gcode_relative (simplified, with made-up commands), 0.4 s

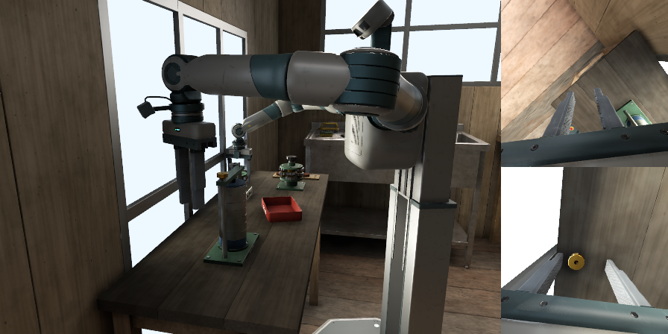R 510 -651 818, -1 0 -100, -96 28 1, 85. L 606 462 1078, 0 0 -100, 65 -76 0, 40. Base. Camera 500 1207 1323, -2 -97 -23, -100 3 -1

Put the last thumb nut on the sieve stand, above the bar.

T1 G91 G1 X-0.4 Y0.1 Z-0.2
